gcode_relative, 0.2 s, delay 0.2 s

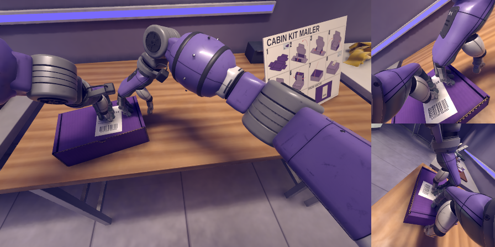R 544 147 91, -2 -5 -100, -4 100 -5, 48, tips 15 15 124, 21 80 126, 4 76 125, -12 79 122. L 523 233 90, -2 -4 -100, -97 -26 3, 0, tips 15 -41 124, 21 -49 125, 4 -49 124, -12 -49 121. Base. Head 0 49. Camera 183 -1 450, 65 0 -76, 0 -100 0

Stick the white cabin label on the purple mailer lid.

T1 G91 G1 X0.0 Y0.0 Z0.0 A0.0 B0.0 C0.0 S54.9
T1 M100 (index) -0.4 -1.7 0.0
T1 M100 (middle) 0.0 1.1 0.0
T2 G91 G1 X0.0 Y0.0 Z0.0 A0.0 B0.0 C0.0 S65.6
T2 M100 (thumb) 0.8 25.8 -0.2
T2 M100 (index) 0.0 -21.1 -1.2
T2 M100 (middle) 0.9 -31.5 -1.0
T2 M100 (ring) -0.9 -24.1 -2.0
